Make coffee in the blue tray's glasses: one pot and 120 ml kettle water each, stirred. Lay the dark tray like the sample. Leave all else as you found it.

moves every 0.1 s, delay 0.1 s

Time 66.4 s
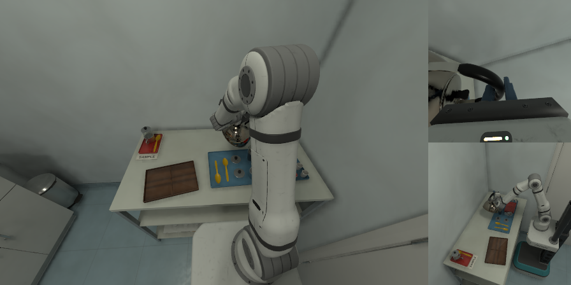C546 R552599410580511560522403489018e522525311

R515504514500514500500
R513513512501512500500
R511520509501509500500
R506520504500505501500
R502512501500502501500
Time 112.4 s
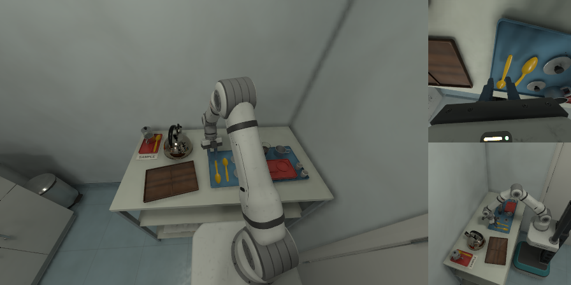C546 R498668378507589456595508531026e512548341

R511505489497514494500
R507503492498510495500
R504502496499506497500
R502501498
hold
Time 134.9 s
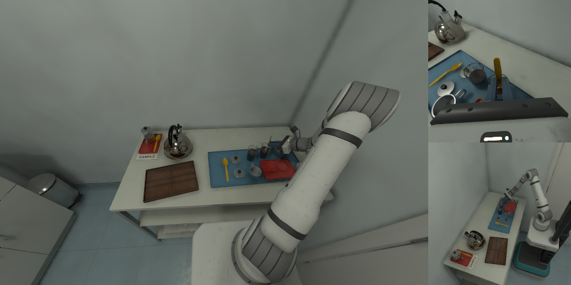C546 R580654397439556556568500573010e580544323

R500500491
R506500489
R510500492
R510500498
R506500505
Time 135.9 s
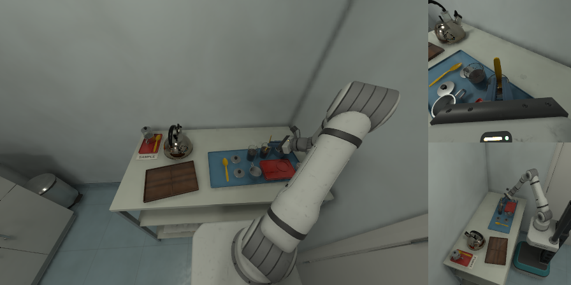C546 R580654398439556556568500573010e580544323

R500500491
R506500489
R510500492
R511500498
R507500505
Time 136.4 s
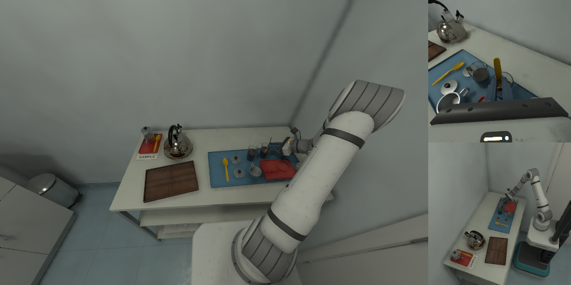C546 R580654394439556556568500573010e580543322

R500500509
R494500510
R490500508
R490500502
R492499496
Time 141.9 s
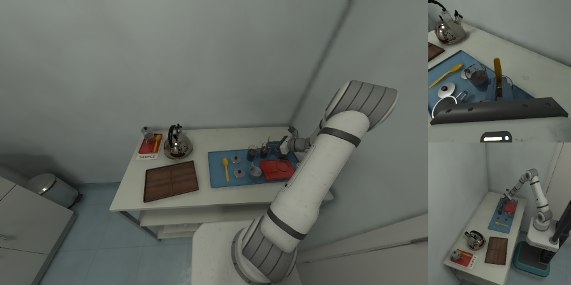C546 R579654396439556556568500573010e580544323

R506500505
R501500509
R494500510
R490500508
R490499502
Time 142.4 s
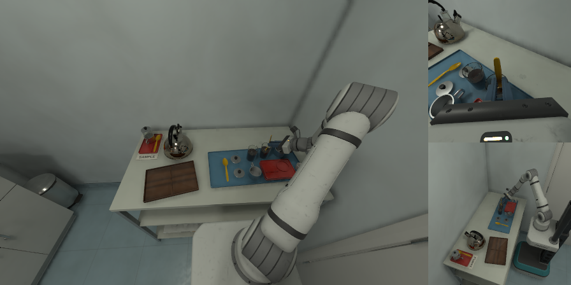C546 R580654398439556556568500573010e580545324

R493499496
R499500491
R506500489
R510500492
R511499497
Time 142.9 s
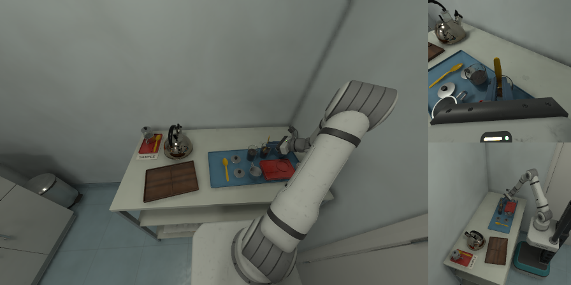C546 R579654396439556556568500573010e580544323

R506500505
R501500510
R494500510
R490500507
R490500502
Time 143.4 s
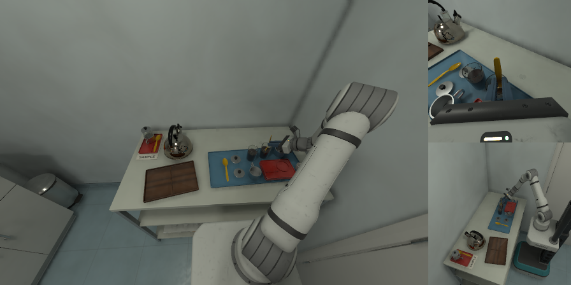C546 R580654399439556556568500573010e580545324

R493500496
R499500491
R506499489
R510499492
R511500497
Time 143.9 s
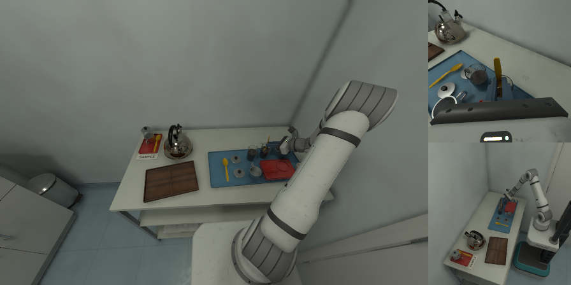C546 R579654397439556556568500573010e580544323

R507500505
R501500510
R494500510
R490500507
R490500502
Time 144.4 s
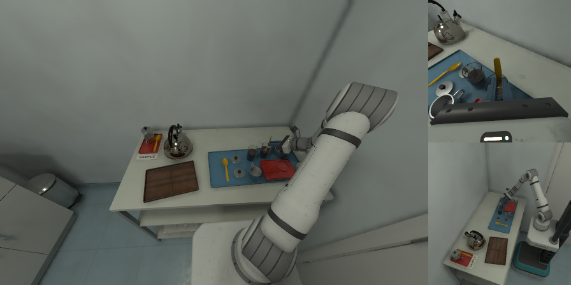C546 R580654399439556556568500573010e581545324

R493500496
R499500491
R505499490
R507499495
R506500501
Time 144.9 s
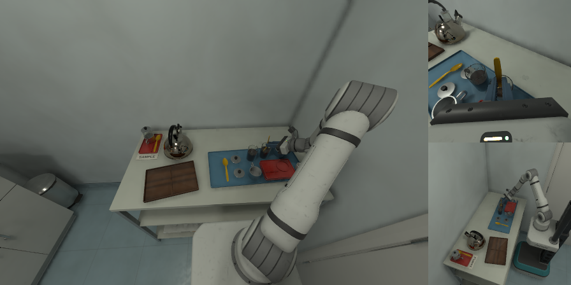C546 R578655397439556556568500573010e580544323

R503500503
hold
hold
hold
hold
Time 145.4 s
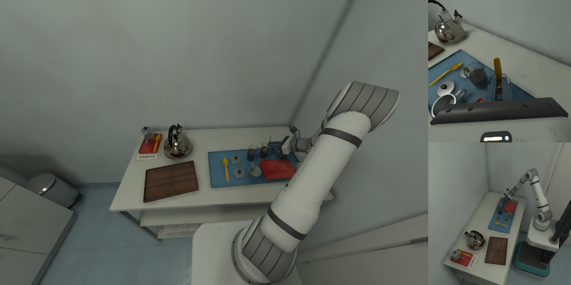C546 R580654397439556556568500573010e580545323

hold
hold
hold
hold
hold
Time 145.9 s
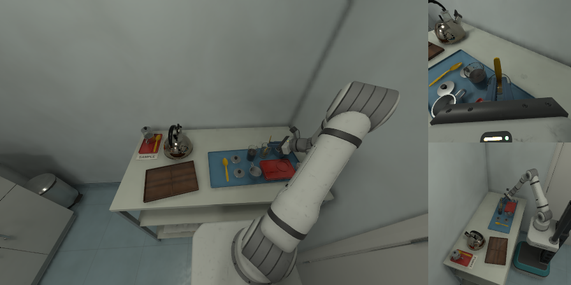C546 R580654397439556556568500573010e580545323

hold
R498500507
R495500512
R492501507
R492500495
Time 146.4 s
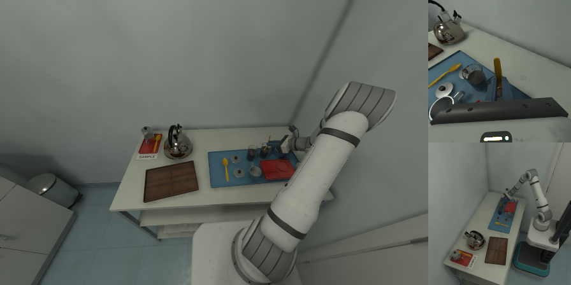C546 R579654400439556556568500573010e580545325

R498499487
R506499486
R512500492
R514500499
R509500507
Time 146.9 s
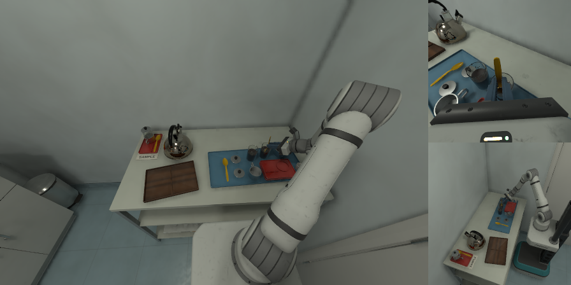C546 R580654395439556556568500573010e580544323

R502500512
R493500512
R488500509
R487500501
R491500493
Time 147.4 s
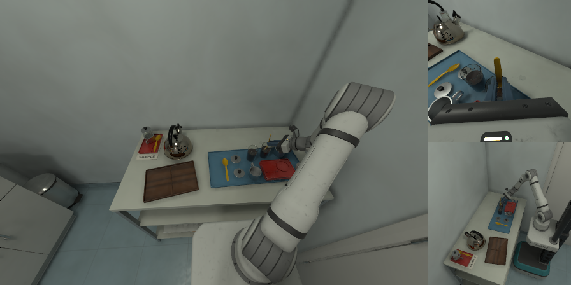C546 R579655400439556556568500574010e580545325

R498500488
R506499487
R512499491
R514500498
R509500507
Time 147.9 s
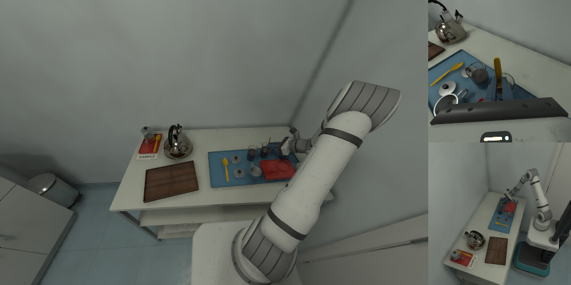C546 R579654396439556556568500573010e580544323

R502500512
R493500512
R488500509
R487500501
R490499494
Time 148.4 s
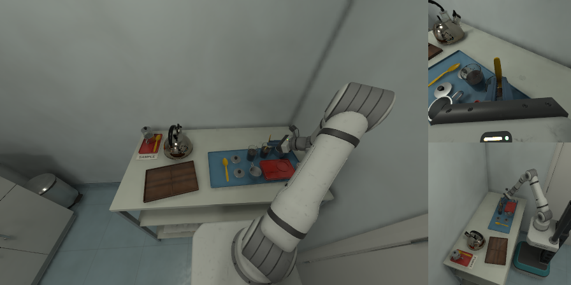C546 R579655400439556556568500574010e580545325

R498499488
R506500487
R512500491
R514500498
R510500507
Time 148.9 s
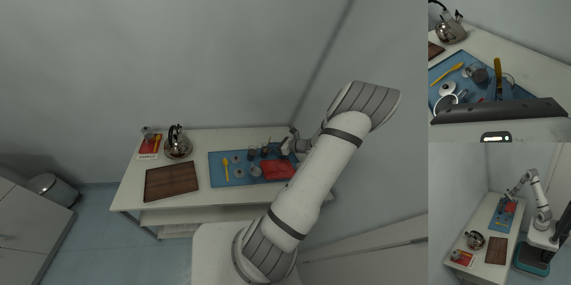C546 R580655396439556556568500573010e580544323

R503500512
R493500512
R488500509
R487500501
R490499494
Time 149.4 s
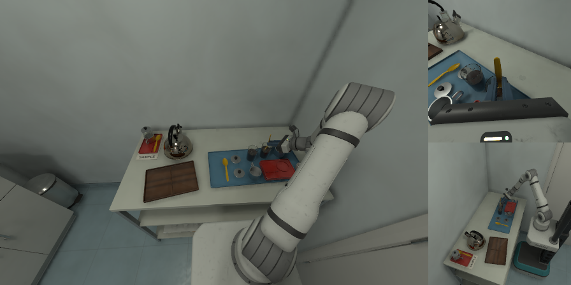C546 R580655400439556556568500573010e580546325

R498499488
R506499486
R512500491
R513500498
R509500507
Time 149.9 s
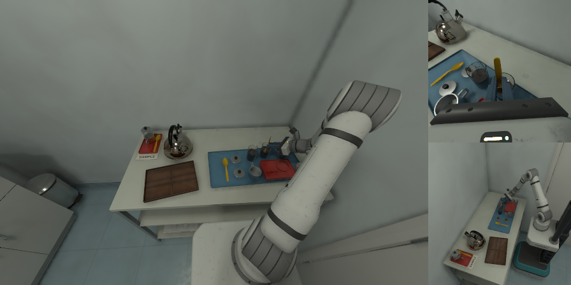C546 R579654396439556556568500573010e580544323

R503500512
R494500513
R488500509
R487500501
R490500493
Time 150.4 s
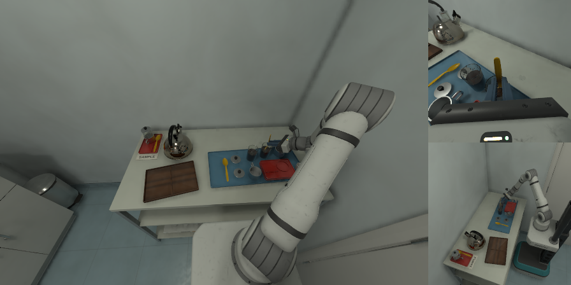C546 R580655400439556556568500574010e580545325

R498500488
R505499487
R509499494
R508500502
R504500506
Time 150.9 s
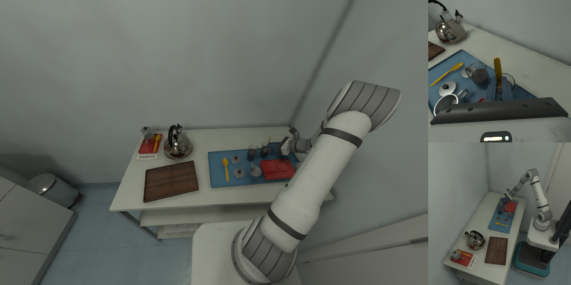C546 R579654396439556556568500573010e580544323

hold
hold
hold
hold
hold
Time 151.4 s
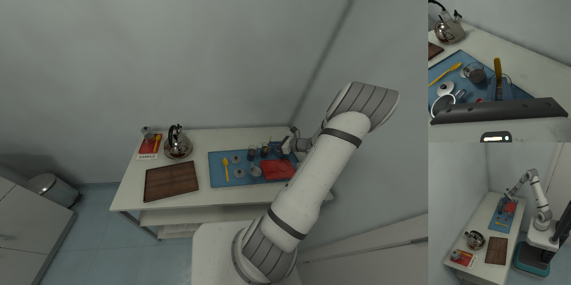C546 R580654397439556556568500573010e581545324

hold
hold
R502501506
R503502511
R497502511
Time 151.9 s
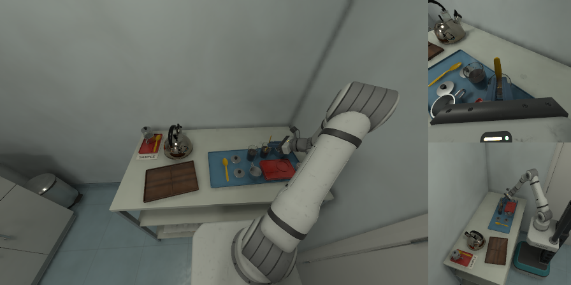C546 R581654398439556556568500573010e581545324

R491500506
R489499500
R493499495
R499500491
R503500488
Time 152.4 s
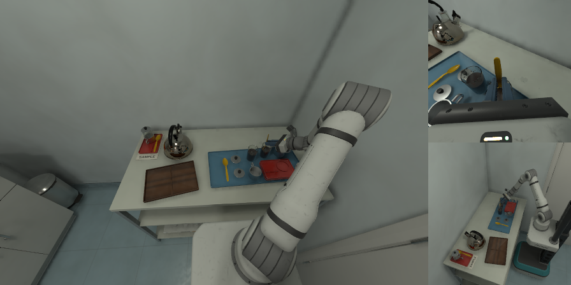C546 R578655400439556556568500573010e579545325

R508500488
R512500490
R513500494
R511500499
R507500505
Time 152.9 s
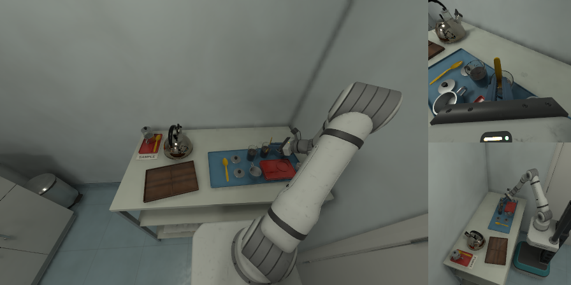C546 R582655395439556556568500573010e582545323

R502500510
R496500512
R491499512
R488499509
R487500505
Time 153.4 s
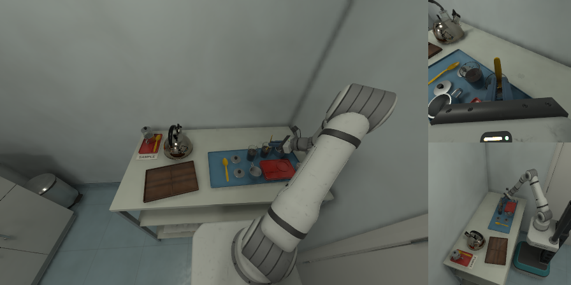C546 R582655400439556556568500573010e581546325

R490500500
R493499495
R498499490
R503500488
R509500488
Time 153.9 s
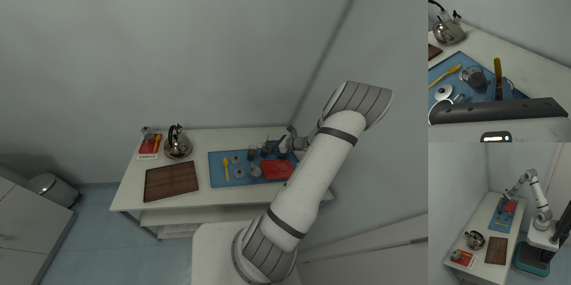C546 R577655399439556556568500573010e579545325

R512500490
R512500495
R511500500
R507500505
R502500509
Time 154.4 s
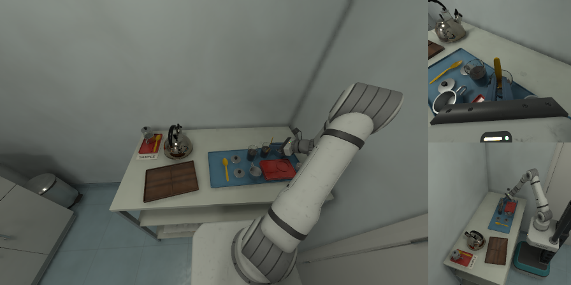C546 R583655395439556556568500573010e582545323

R496500512
R492500512
R488499509
R487499505
R489500500
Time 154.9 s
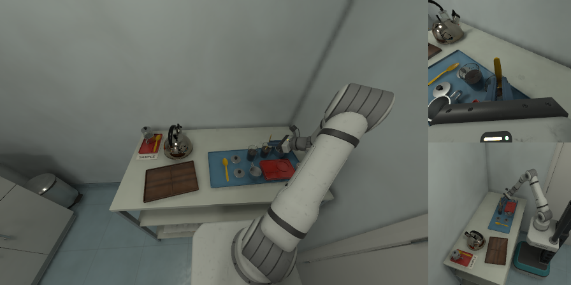C546 R580655400439556556568500573010e581546325

R493500495
R498500490
R503500488
R509500488
R512500490
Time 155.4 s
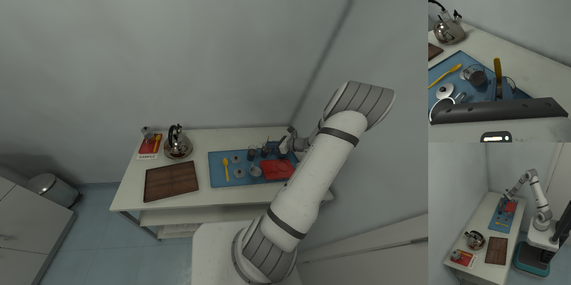C546 R578655398439556556568500573010e580545324

R513500495
R511500500
R507500505
R502499509
R496499512
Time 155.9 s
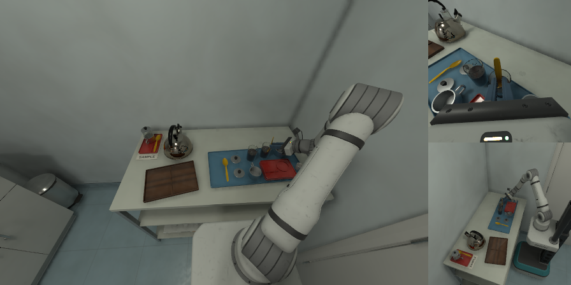C546 R583655396439556556568500573010e582546323

R491500512
R488500509
R487500505
R490499500
R493499495
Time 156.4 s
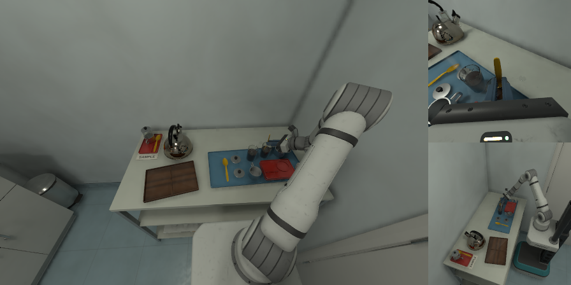C546 R579655401439556556568500573010e580546326

R498500490
R503500488
R509500488
R512500491
R509500497
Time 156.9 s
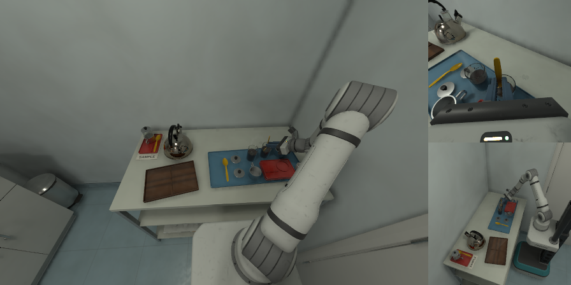C546 R579655396439556556568500573010e580544323

R505500504
R500500506
R497500505
R497500503
hold
